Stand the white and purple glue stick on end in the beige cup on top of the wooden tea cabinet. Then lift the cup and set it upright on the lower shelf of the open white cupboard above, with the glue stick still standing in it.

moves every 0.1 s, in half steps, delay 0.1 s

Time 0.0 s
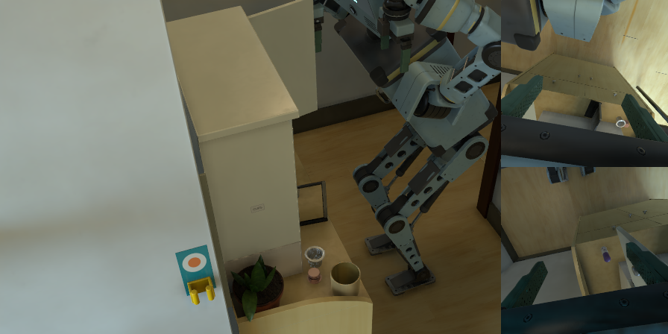C542 R525755666500600499527499404110e516737734 L576741614500600500527500404110e640726595

hold
R503504503498504501500 L499504498501496502500
R506512511495512504500 L496508498504490502500e500506487
R506512511497514505500e491504517 L496508498504490502500e499508486
Re489514499
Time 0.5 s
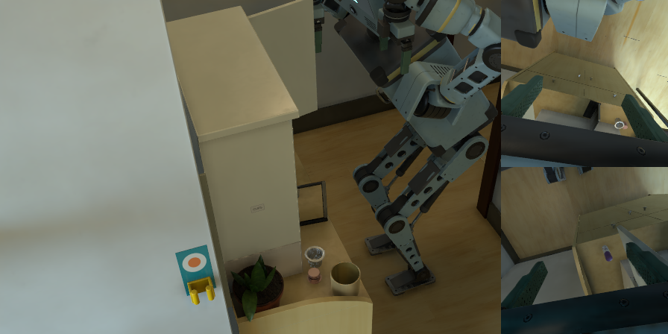C542 R526757667498600497522498402110e516737736 L576742614499600502532502405110e640726594

hold
R501504502497504500493e488514497 L499502498503496500494
R507522512491524505500 L492514496508480504500e500514474
R509542521483546508492e471522547 L485526491513464507491e501528456
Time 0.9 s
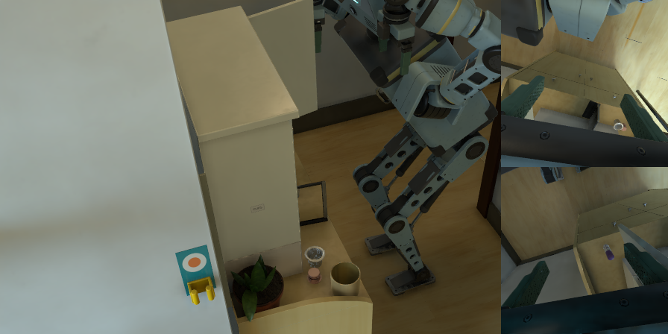C542 R527759668496600495513495401103e512740738 L575744613497600505538505408104e640728591

R505556522475562507500e455546543 L480536488520452509500
R498562514471570505494e450564530 L477540488525446508493
R489562506468572502500e462552536 L477542488528446506500
R483562498468574498494 L476542486528446503494e519536469
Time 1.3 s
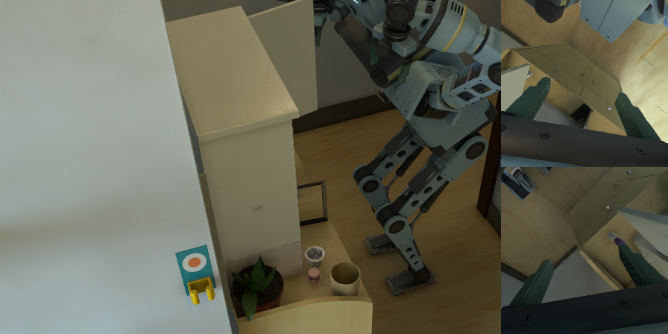C542 R526771671486597479466475409091e503750746 L570752610487597519569522431090e644734585

R477562493466574496500 L478542485530446502500
R472560487465572495494 L478542485531446501494
R469562484463570492500 L477540488533446497500
R468560479460568488495 L477540488535448495493e522526492
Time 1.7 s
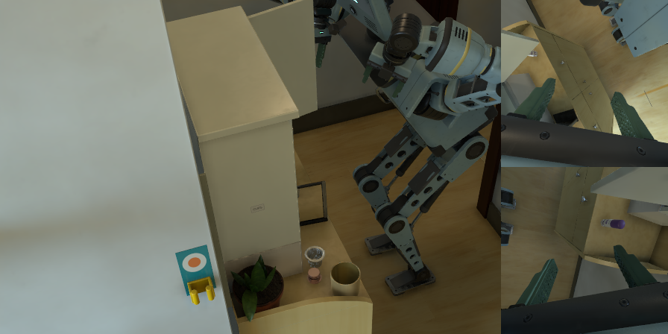C542 R521783669476591467429460442079e501754753 L566760608478592532587534464078e647741580

R467560478458568485500 L476540486536450494500e523524497
R467560478458566485494 L478540485537450491494
R466560476456564484500 L479538486537452488500
R466560473454562481494 L479538486538454487493
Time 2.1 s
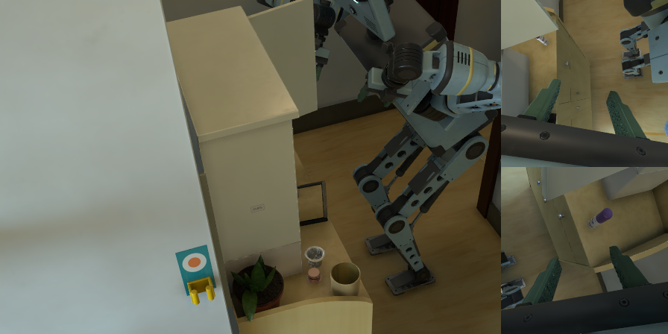C542 R514796665466582455409460496068e498761757 L561768605468583546594532509065e651746579

R466560473451560478500 L478540485540456486500e513512500
R467558475451558478496 L478538485540458486496e510508502
R471550477454550481500 L480534488537464486500e507506499
R475542479461542483500 L484528490533470487500
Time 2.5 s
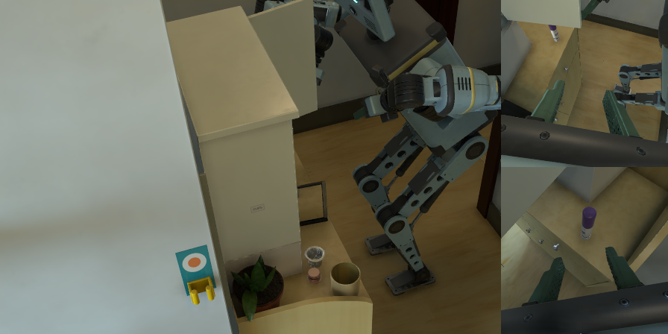C542 R507809659456571445413482546058e494773757 L556776601459571558588514545054e654749579

R483528485472530487500 L488520492522480490500
R488518492484518493500 L493512495513488494500
R495508497492508496500 L499506498
L500502500502498499497
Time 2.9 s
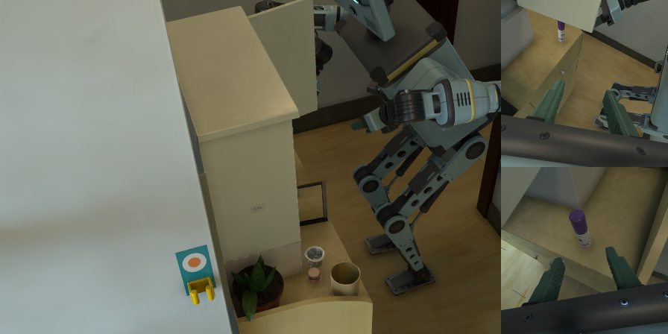C542 R504814656451565441423500564058e492784755 L554780600455564563582500558054e654750578

hold
hold
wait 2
R495506494
R487516484500500500497
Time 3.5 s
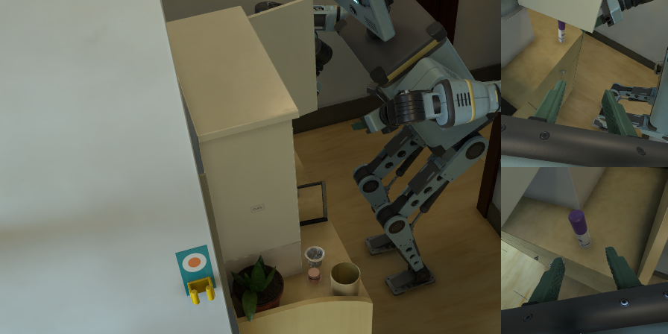C542 R504814656451564441423500564058e492784755 L554780600456564563581499558051e654750578

R477530472
R470540463500500500497
R465546456
R464546455500500503497
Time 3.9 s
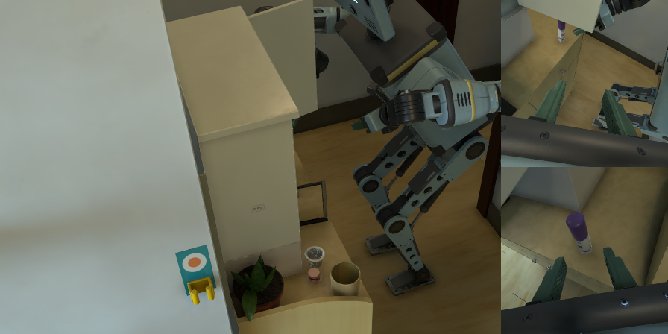C542 R500820651451565441423500564052e491788752 L554780600456564563581500558051e654750578

R470538463e499520480
R477528472500500500497e500512484
R486518483e499508493
R492512491500500500497
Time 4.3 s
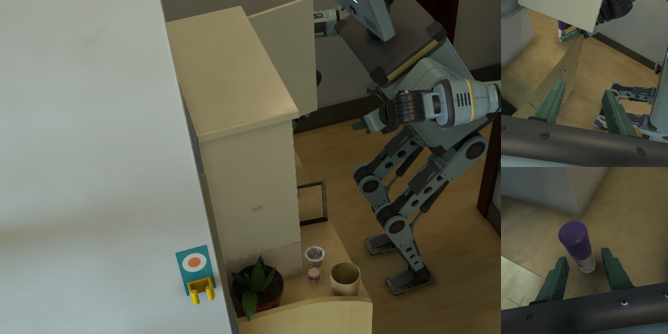C542 R493828642451564441423500564046e491793747 L554780600456564563581500558051e654750578

hold
R499500498500500500497
hold
R500498500500500500497
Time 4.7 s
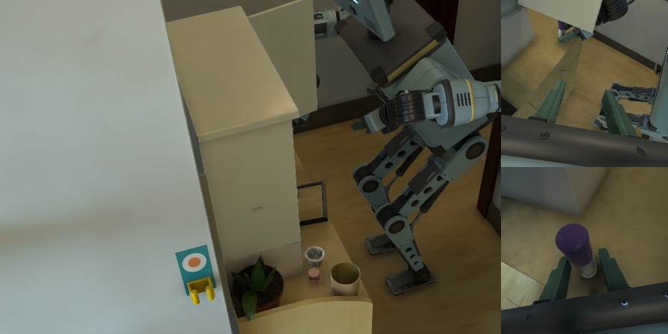C542 R492829641451564441423500564040e491794746 L554780600456564563581500558051e654750578

hold
R501500502500500500497
hold
R498500501500500500497
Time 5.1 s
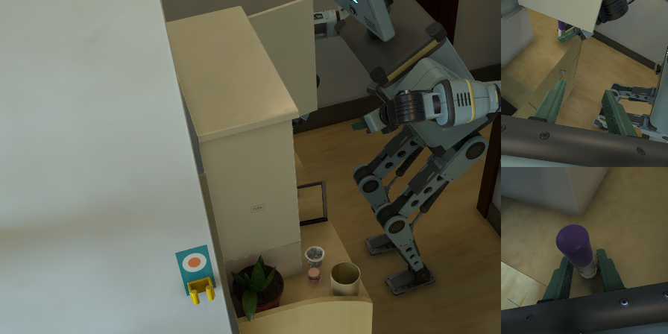C542 R492829641451564441423500564034e491794746 L554780600456564563581500558051e654750578

hold
R500500500500500500497
hold
R500500500500500500497
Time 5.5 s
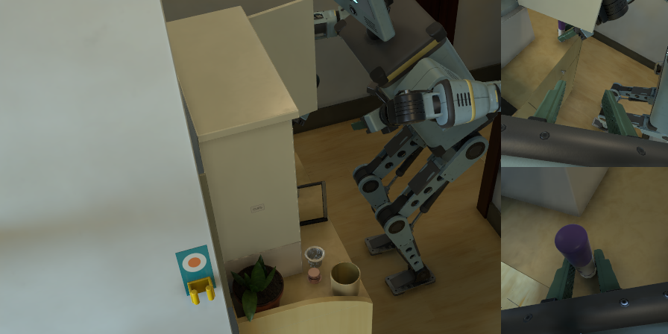C542 R492829641451564441423500564028e491794746 L554780600456564563581500558051e654750578

hold
R500500500500500500497
hold
R500500500500500500497
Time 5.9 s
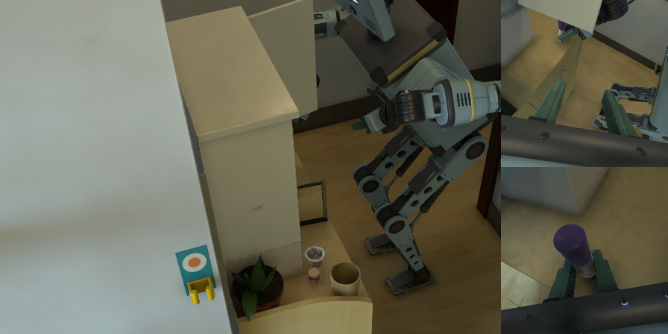C542 R492829641451564441423500564024e491794746 L554780600456564563581500558051e654750578

R500500500500500500497
R500500500500500500497
R500500500500500500497
R500500500500500500497
R500500500500500500497
R500500500500500500497
R504494502500498500497
R509486505500496500497
R527476514500488500497
R550472524500476500497
R579470532500462500497e499478550
